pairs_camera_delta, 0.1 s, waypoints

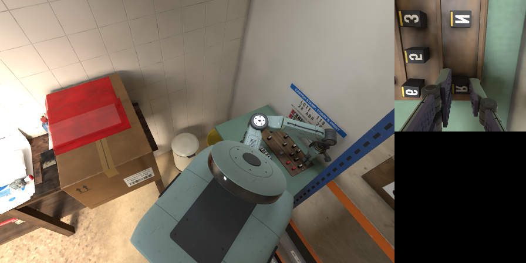R 671 169 1312, 0 57 82, 89 -37 26, 21. Base. Camera 1209, 0 -57 -82

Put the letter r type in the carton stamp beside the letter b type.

position x=+0 y=-7 z=-10 rotation rx=+0.2 ry=-0.1 rz=-0.4 grip=-5 | base forward=+0 left=+0 turn_left=+0.0
